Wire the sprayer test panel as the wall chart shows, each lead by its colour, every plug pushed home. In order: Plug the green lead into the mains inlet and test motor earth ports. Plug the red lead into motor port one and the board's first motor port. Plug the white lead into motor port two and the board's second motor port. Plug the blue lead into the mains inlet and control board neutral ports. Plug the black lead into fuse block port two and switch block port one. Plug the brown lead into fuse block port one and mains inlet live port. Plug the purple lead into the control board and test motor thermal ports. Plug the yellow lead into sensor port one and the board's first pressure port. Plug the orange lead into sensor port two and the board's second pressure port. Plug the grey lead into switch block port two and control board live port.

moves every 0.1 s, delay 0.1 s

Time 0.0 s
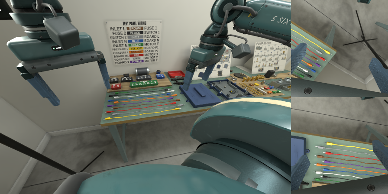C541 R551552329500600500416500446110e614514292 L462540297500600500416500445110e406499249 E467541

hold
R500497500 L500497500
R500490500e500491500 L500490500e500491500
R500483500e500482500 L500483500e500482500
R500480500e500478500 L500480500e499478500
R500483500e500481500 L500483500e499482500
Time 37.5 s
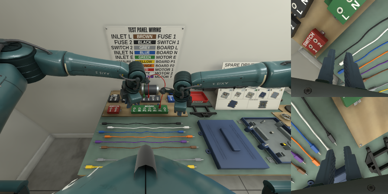C543 R548604329524597509527485595016e601527297 L477595334469594513543525413017e423525307 E500543

R509508492494494486500 L481515488490510513500
R509508492494494486500e481499510 L481515488490510513500
R509508492494494485500 L481515488490510513500
R508508493495494485500 L481516489491510513500
R508510492495494485500 L481517489491510513500
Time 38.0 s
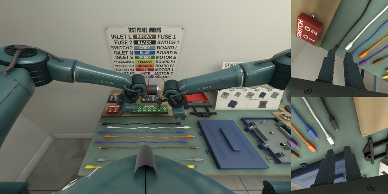C543 R553608325548587502513490599016e590527303 L467603327449586503521516404017e427529308 E500543

R510512492494495486500 L479520487490510513500
R511515491494495486500 L477524486490509512500
R510519492496496489500 L479526487493507510500e506512502
R508520494497497493500 L484525491495505506500e506513502
R505513497498498497500 L492515495498503503500
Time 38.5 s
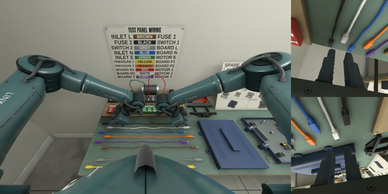C543 R558615321569573500502499600016e581533307 L455615321431573500502502400017e430535309 E500543

R501505499500499499500 L497506498
L500501500500500500500
R500499500
hold
hold
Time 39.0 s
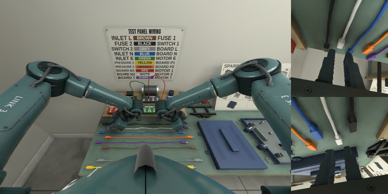C543 R559620320571570500500500600016e579536308 L453620320429571500500500400017e431539310 E500543

hold
R502505501500501500500 L497505500500499500500
R505510502 L493510500
R506512502 L493512500
R504511501 L495511500
R502509500 L498509500
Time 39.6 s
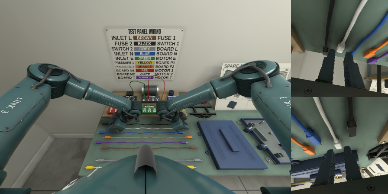C543 R561624320571570499501500600016e579538308 L451623320429571500501500400017e430541309 E500543

R500507500 L499507500
R500504500
hold
hold
R500500500500500501483 L500500500500500500483
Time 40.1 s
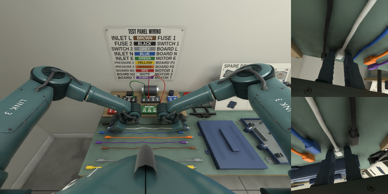C543 R562627320571570500501500600016e579540308 L450626320429571500501500400017e430543309 E500543

hold
hold
hold
R499492501 L502495499
R499479503 L504487498501499499500
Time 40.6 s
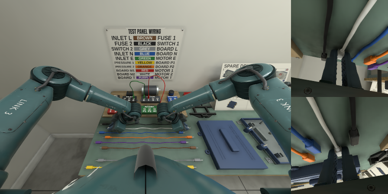C543 R562627320570571500501500600010e579540308 L450626320429571500501500400010e430543309 E500543

R497466508500501503500 L507482494503497497500
R494456514501502507500 L512484489505495495500
R493453517501502509500 L515488486507492493500
R492456517501501511500 L516492485509491491500
R492461515501501513500 L515495485510490490500
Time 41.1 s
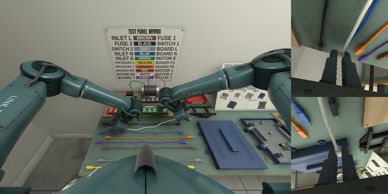C543 R559608326564577499503499600010e585528305 L455619316434576500508507401010e428538309 E500543

R493465514502502514500 L515496486511489489500
R494469513502502514500 L515496488511488489500
R494472512502502514500 L515496489511488488500
R493476512502502514500 L515496490511489488500
R493479511502502514500 L516495493511489489500
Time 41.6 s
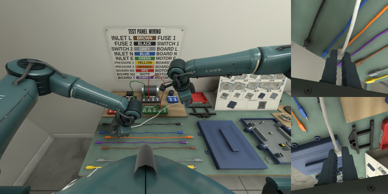C543 R556590333542591501506497600010e595519298 L463617308450587505531523408010e423536308 E500543

R493482511502502515500 L518494496511489489500
R494485512502502515500 L520493499511489489500
R494489512502502514500 L520493501511489489500
R493492512502502514500e510501493 L521492504511489488500
R492494513502501515500 L522491506511489488500
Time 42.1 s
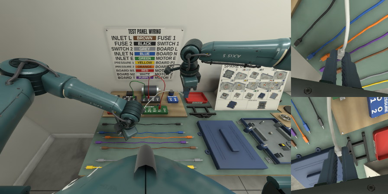C543 R552581339517599503511495599010e603519294 L473613307467593516554532422010e421536307 E500543

R493497514502501515500 L524491509511488489500
R493500515501502515500 L525491512511489489500e511497502
R492502516502502515500 L526490514511489489500
R491504517502502515500 L526489516511489489500
R491504518502502514500e504508500 L527489517512489488500
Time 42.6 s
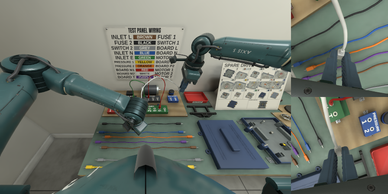C543 R548578347489599506515495599010e607522291 L486607312482594530575532443010e425533308 E500543

R491507519502502514500 L527490518512489488500
R490509519502502515500 L528490520512489489500
R489511519502502515500 L527492522511489489500
R489511520502501515500 L527492522511489489500
R488512520502501515500 L526493522511489488500
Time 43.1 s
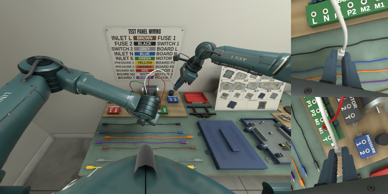C543 R543583357464593511520497598010e608531292 L500603322493588547591525467010e432535310 E500543

R488513520502502515500 L524495522512489489500
R487516520502502515500 L523499524512489489500
R486520520502502514500 L523503526511489489500
R481528518502502513500 L518509525510490489500
R474536514502502512500 L509517521510492491500
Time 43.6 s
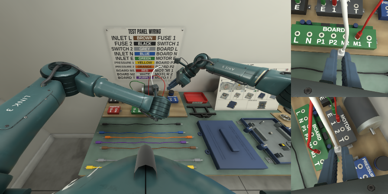C543 R537592368441579515524499597010e606542295 L514601335499577563599509490010e442540311 E500543

R471540510502501509500 L502520517507494494500
R472539508 L500518513503497497500
R473529506 L499512515
R474516505 L499507520e501500500
R480505504 L499503518
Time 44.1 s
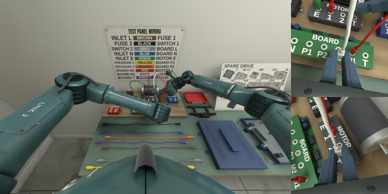C543 R523611374431571518525500597010e595556299 L516610344500571571600500500010e444548310 E500543

L500501509
R498499501 L500500502
hold
hold
hold
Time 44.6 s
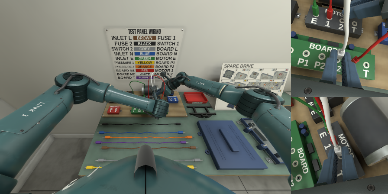C543 R517612375432571518525500597010e591557301 L516611349500571571600500500010e445547310 E500543

hold
hold
hold
hold
R500502499500500501500 L501503500
R500503499 L501506500
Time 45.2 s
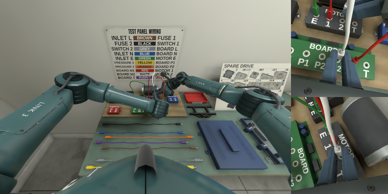C543 R518612375432571518525500597010e591557301 L516611349500571571600500500010e445547310 E500543

R500505499 L501507500501500500500
R500506500 L500506500
R499510500 L500509500500500500500
R500512500 L500512500
R501510500 L500510500
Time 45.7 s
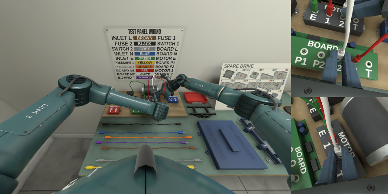C543 R517615375431570518525500597010e590559301 L516614349500570571600500500010e446550310 E500543

R501508500
hold
hold
R500509500 L500508500498500500500
R500513500500500498500 L500513500
R500515500 L500515500497500500500
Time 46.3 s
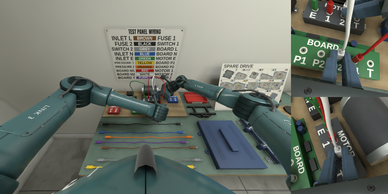C543 R517617375430569519525500597010e590561302 L516616350500570572600500501010e446551310 E500543

R501516500 L500515500
R501513500498500498500 L500512500
R501511500
R500506500499500499500 L500506500498501500500
R500501500 L500501500
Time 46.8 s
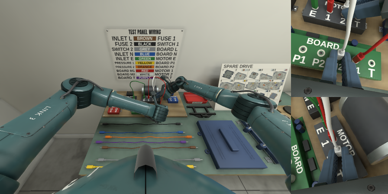C543 R517618375431570519526499597010e589561302 L516617350500570572600500501010e446552310 E500543

R500499500 L500500500
L500499500499500500500
R500499500500500500500
hold
R500499500500500500510 L500500500500500500510
R500499500500500500507 L500500500500500500507
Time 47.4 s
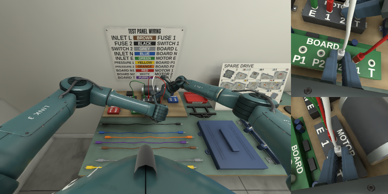C543 R517618374431570518525500597010e590561301 L516617349500571571600500500010e446552310 E500543

hold
R500501500
R501500500 L500499499
R506495498 L500494495
R511488497 L500489490
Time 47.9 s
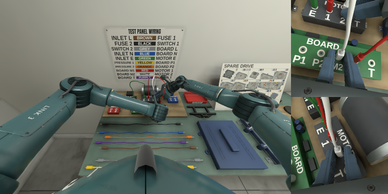C543 R517617375431570518525500597017e590561301 L516617349500571571600500500017e446552310 E500543

R518480495e520485493 L500484485
R523472494 L500482484
R528464493500500498500 L500481485499501502500e500485502
R530459492499499496500 L500480485497503503500
R528461488499499492500 L496478481494506506500
